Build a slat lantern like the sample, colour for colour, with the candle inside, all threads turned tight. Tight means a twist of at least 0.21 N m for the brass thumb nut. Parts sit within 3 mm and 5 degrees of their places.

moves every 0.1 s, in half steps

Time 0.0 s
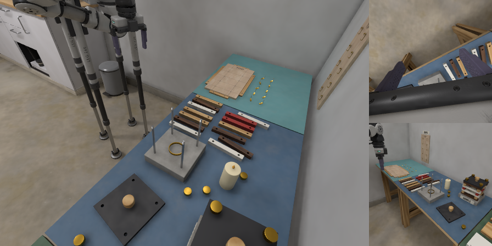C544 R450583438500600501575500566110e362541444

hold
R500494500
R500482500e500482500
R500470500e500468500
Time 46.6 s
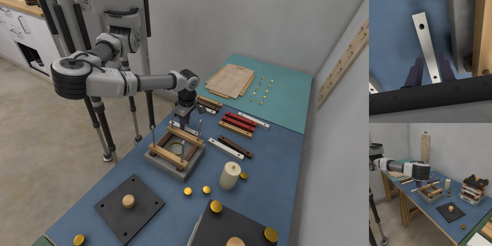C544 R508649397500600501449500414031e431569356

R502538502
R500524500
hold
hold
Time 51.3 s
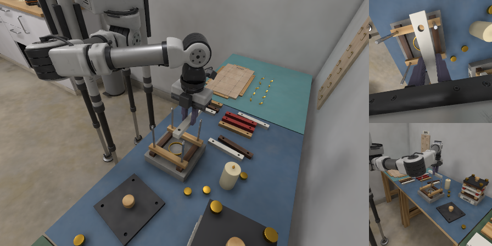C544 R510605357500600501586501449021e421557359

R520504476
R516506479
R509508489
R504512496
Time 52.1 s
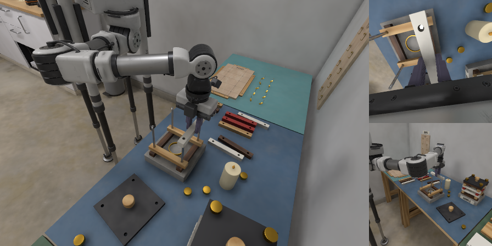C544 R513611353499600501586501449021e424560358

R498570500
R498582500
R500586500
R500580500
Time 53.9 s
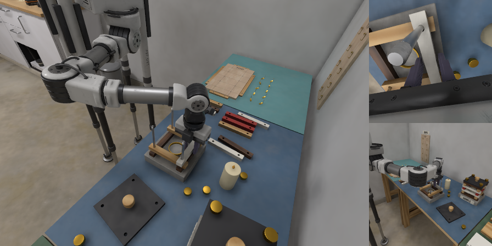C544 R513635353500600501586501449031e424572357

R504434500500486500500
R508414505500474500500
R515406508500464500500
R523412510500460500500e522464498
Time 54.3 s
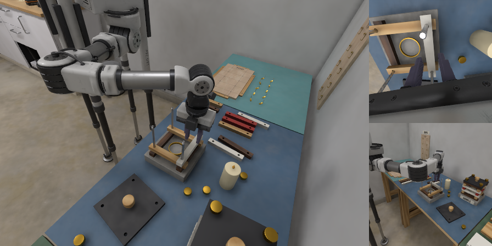C544 R515620354500600501593500464031e425564357

R533424513500458500500e539474496
R542436518500458500500
R552452521500458500500
R562470524500460500500
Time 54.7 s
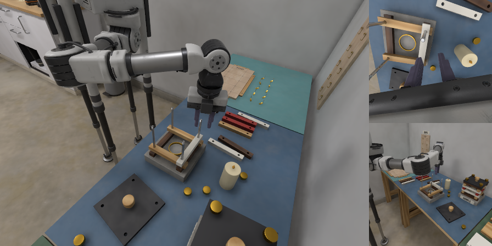C544 R523606357500600501600500492031e434559356

R566490526500460500500
R566508526500460500500
R562526524500458500500
R556538524500458500500
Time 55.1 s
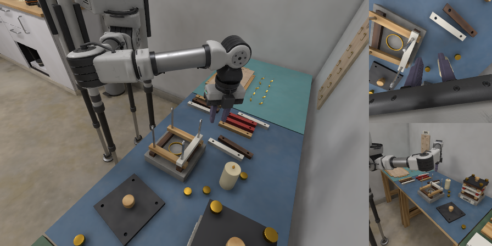C544 R536607362499600501598500520031e447559356

R550548521500460500500
R546552519500460498500
R541560516500460498500
R535566513500458500500
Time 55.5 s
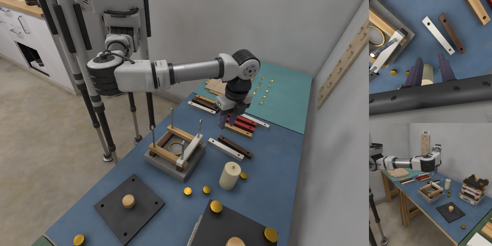C544 R545617366500600501588500547031e456565356

R531572513500458500500
R527578511500460500500
R521582508498462498500
R516582506498464498500
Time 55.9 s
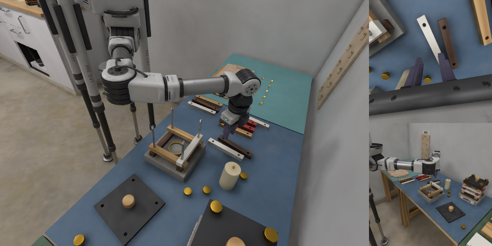C544 R550633368499600501572500570031e462573357

R510574503500470500500
R504562502500476500500
R502542502500484500500
hold
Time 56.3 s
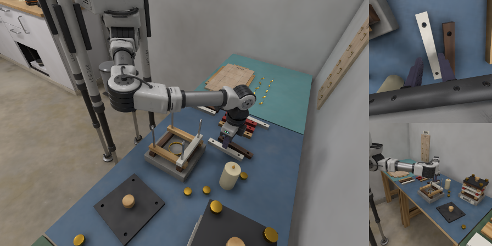C544 R552646369499600501558500581031e463578357

hold
hold
hold
R500518500
R502536500
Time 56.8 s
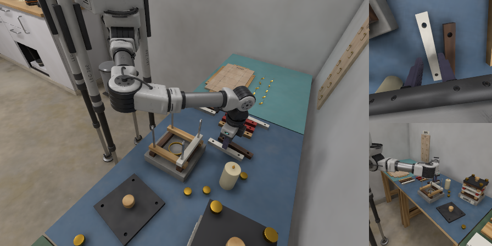C544 R552647369499600501558500582031e463579357

R502544502
R500538500
R498524500
R500510500
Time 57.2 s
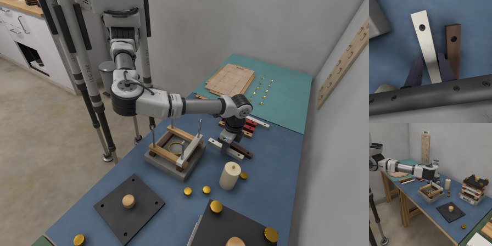C544 R552654369499600501558500582031e464583358

Re498506500
hold
hold
R500498500500502500482
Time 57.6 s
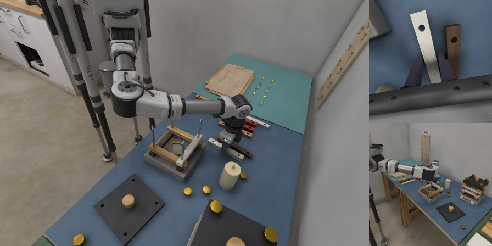C544 R552655369499600501558500582031e464583358

R500500500
R500500500500500500500
hold
hold
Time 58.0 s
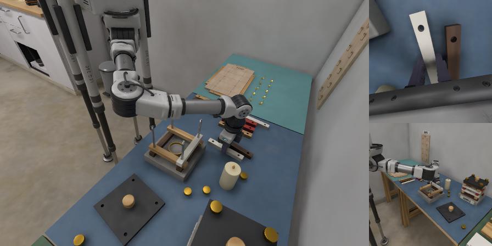C544 R552654369499600501558500581021e464583358

hold
R500488500
R500466500500504500500
R498438500500512500500
R494412499500522500500
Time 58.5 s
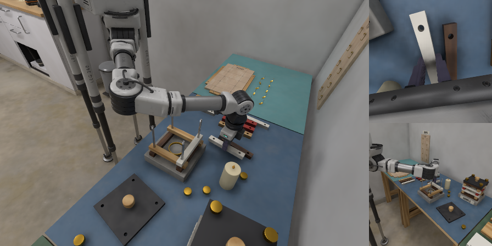C544 R552648369500600501561500579021e463580357

R488400501500530500500
R482396502500536500500
R474402501500538500500e478456496
R468408501500538500500e470464495
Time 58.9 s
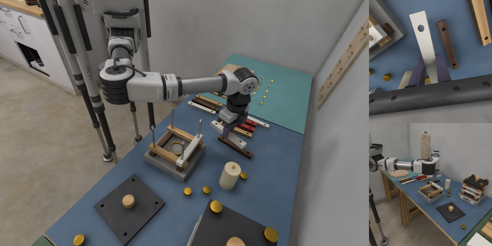C544 R548628369500600500578500563021e459570356

R464416503502538500500e468462497
R458422502502538500500e462456498
R451432503500538502500e456466498
R445434503500538502500e452464499
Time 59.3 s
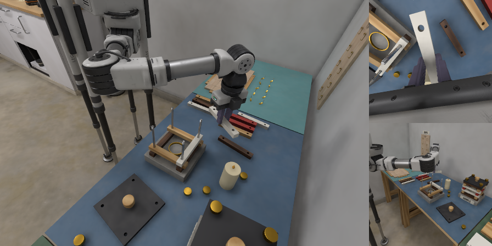C544 R540612370500600501591500541021e452563356

R441442502500538500500e448466501
R435450504500538500500e441474502
R433454504502538500500e437478504
R429460505502538502500
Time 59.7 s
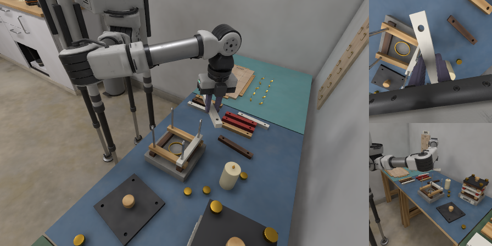C544 R528601370500600500599500515021e440557356

R423466505500538502500e424462515
R419470504500538500500e415442526
R415478504500538500500
R413484506502538500500
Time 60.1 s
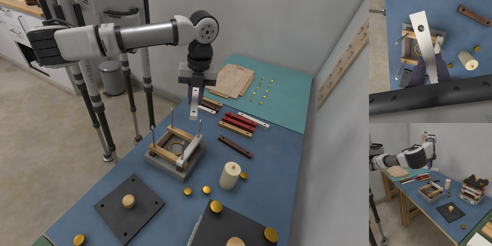C544 R512595371500600500599500488021e423548360

R409496505502538500500
R403506505500538502500
R405520505500536502500
R415534506500534502500
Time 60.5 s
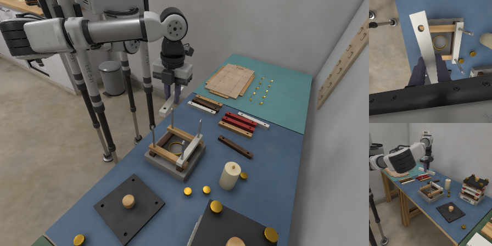C544 R493596372500600500593500463021e404548367

R435542504500528500500
R460544502500520500500
R482534500500510500500
hold
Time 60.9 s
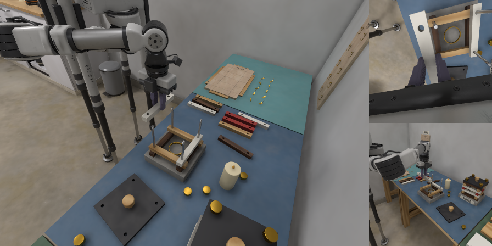C544 R484604373500600500586500449021e394552372

R500504500
hold
hold
R509500489
R518502480
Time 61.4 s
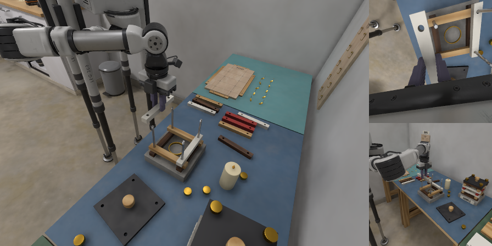C544 R484605373500600500586500449021e394553372

R522504476
R518508482
R509510489
R502512496
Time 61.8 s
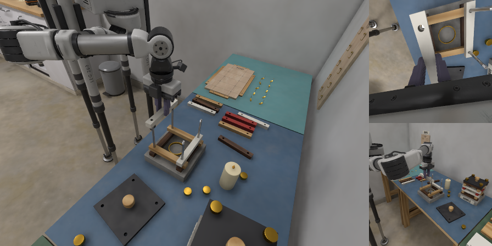C544 R487606369500600500586500449021e398553369

R500516500
R500522502
R500536500
R500550500
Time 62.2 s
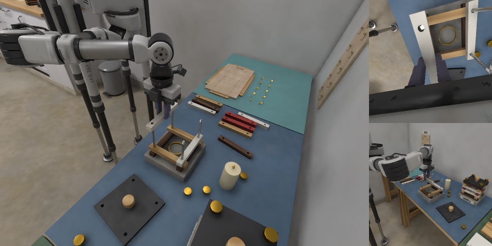C544 R487611369500600500586500449021e398555369

R500570500
R500582500
R500586500
R500580500
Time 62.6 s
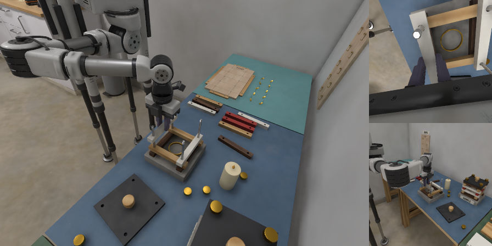C544 R487626369500600501586501449021e398562368

R500564500500502500500
R500544500
R500522500
hold
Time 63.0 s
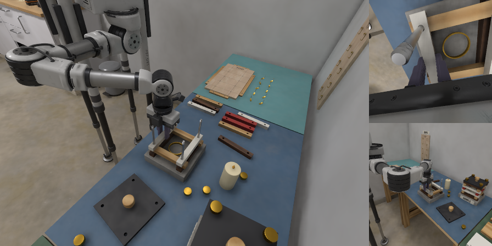C544 R488635369500600501586500449021e398567367

hold
R498506500500500500510
hold
hold
hold
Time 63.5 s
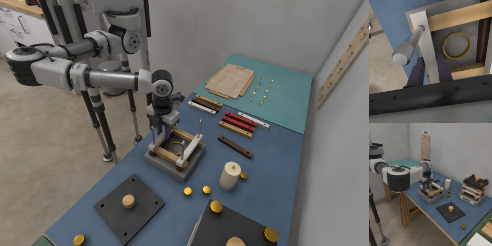C544 R487636369500600501586500449031e398567367

hold
hold
R500494500
R500474500
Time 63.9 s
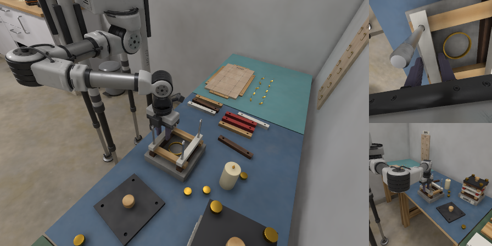C544 R487636369500600500586500449031e398567367

R502450500
R504420502500508500500
R508400503500516500500
R517390508502526500500
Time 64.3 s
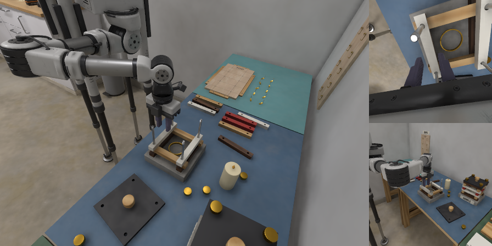C544 R488622369500600500583500444031e398559368

R533394515502532500500
R554406525500536500500
R573424533500538500500
R588452541500538500500
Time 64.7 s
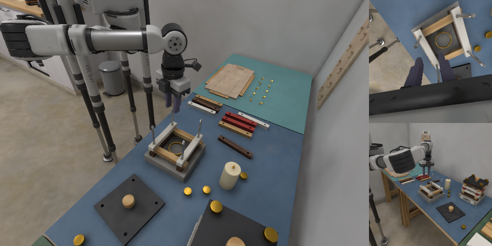C544 R498603373500600500567500426031e408547366

R594476543502540500500
R596496545500540500500
R592510543500540498500e605504476
R590522543500540498500e603522476
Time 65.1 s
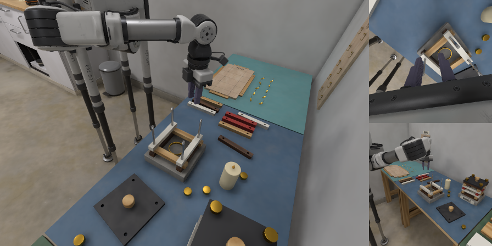C544 R516600382499600500545500411031e429541361

R586530541502540498500e598520483
R585534538500540500500
R583538538500540500500
R583544538500540498500
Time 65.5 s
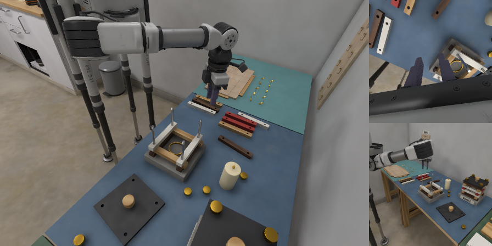C544 R533607390499600501518501402031e449543360

R581548538500540498500
R579552538500540498500
R579556538500540500500
R581562536500540500500
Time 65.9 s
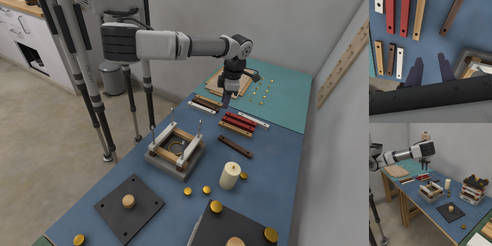C544 R549617397499600501490501400031e468546362

R581566536500540498500
R579572538500540498500
R575576535500538498500
R567578531500532500500
